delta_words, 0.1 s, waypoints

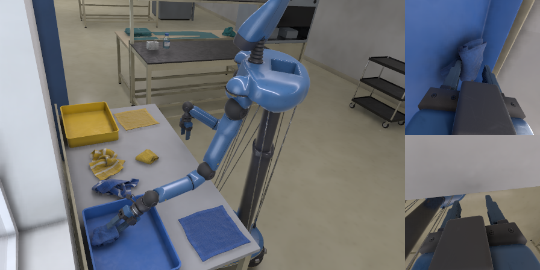R 1 1130 1743, 0 100 0, -51 0 86, 59. L -295 1163 940, -73 59 -36, -53 -81 -26, 51. Base. Camera 2045, 6 54 84, 99 -11 0

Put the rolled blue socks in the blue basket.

R right 0 tipaway 0 L right 19 up 8 away 9 tipaway 1 tipright 3 B500500500
